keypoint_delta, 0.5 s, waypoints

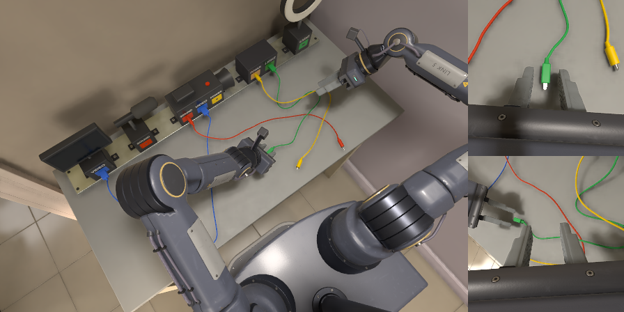R 229 778 505, -71 69 -9, 31 42 85, 33. L 73 916 361, 45 77 45, 71 0 -71, 29. Base. Camera 954, -4 94 35, 100 4 0

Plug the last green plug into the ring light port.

R500500500 L501519499499500501499500501 B500500500
